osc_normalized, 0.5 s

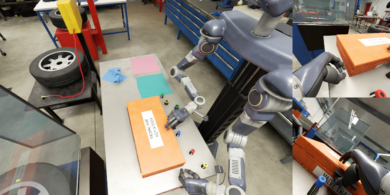R 379 77 83, 67 21 -71, 68 20 70, 54, tips 15 12 124, 23 82 126, 6 81 125, -10 40 66, -21 39 60. L 391 312 44, -2 -66 -75, -100 2 0, 4, tips 16 -35 124, 24 -56 125, 6 -54 125, -10 -40 66, -22 -39 60. Base. Camera 609 397 817, -16 -61 -77, -97 26 -1

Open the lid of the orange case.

[0.000, 0.000, 0.000, 0.000, 0.000, 0.000, -0.12, 0.000, 0.000, 0.000, 0.000, 0.000, 0.000, 0.000, 0.000, 0.000, 0.000, 0.000, 0.000, 0.000, 0.000, 0.000, 0.010, -0.009, -0.016, -0.027, 0.001, 0.014, 1.00, -0.001, -0.031, 0.000, -0.002, 0.025, -0.002, 0.000, 0.006, 0.000, 0.000, 0.000, 0.000, 0.000, 0.000, 0.000, 0.000, 0.000, 0.000]
